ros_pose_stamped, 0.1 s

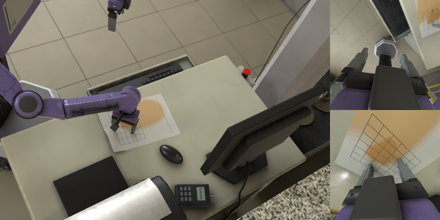R 618 -193 13, 0 0 -100, 100 -4 0, 70. L 467 105 277, 0 0 -100, 0 -100 0, 94. Camera 729 -917 1325, 2 55 -84, 95 25 18
right_pose: {position: {x: 0.6178, y: -0.1930, z: 0.0129}, orientation: {x: -0.720, y: -0.694, z: -0.001, w: 0.001}}
right_gripper: {position: 0.0702}
left_pose: {position: {x: 0.4669, y: 0.1048, z: 0.2774}, orientation: {x: -1.000, y: 0.000, z: -0.001, w: 0.000}}
left_gripper: {position: 0.0940}

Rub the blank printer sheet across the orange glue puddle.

right_pose: {position: {x: 0.6523, y: -0.1937, z: 0.0068}, orientation: {x: -0.682, y: -0.731, z: -0.001, w: 0.001}}
right_gripper: {position: 0.0704}
left_pose: {position: {x: 0.4690, y: 0.1043, z: 0.2765}, orientation: {x: -1.000, y: 0.000, z: 0.000, w: 0.000}}
